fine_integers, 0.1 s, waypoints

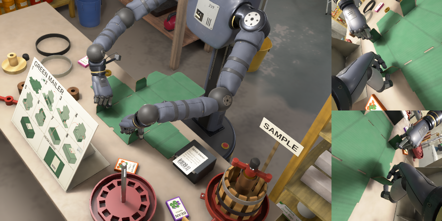R 638 -16 44, 21 -13 -97, 3 99 -12, 10, tips 17 29 106, 18 64 107, 7 43 71, -10 40 66, -21 39 59. L 613 199 37, -2 11 -99, -9 99 11, 9, tips 18 -30 105, 18 -63 107, 7 -44 73, -9 -40 65, -21 -39 59. Base. Camera 1146 917 1140, -47 -50 -73, -79 61 10
63818,-1627,4386,280,29241,-1832,962,1714,2921,10561,1762,6446,10717,663,4320,7072,-997,4005,6565,-2138,3897,5915,61304,19929,3727,1486,-31189,-1729,874,1764,-2972,10543,1778,-6335,10695,655,-4357,7349,-949,-4000,6498,-2113,-3948,5873,0,0,0

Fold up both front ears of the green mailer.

63688,-1736,3462,297,29270,-1899,334,1767,3204,10524,1811,6053,10629,661,4367,7215,-996,4053,6429,-2089,3945,5829,61417,19897,3207,1531,-31215,-1715,855,1765,-2989,10645,1780,-6405,10811,650,-4365,7395,-949,-3999,6534,-2141,-3949,5921,-20,0,5
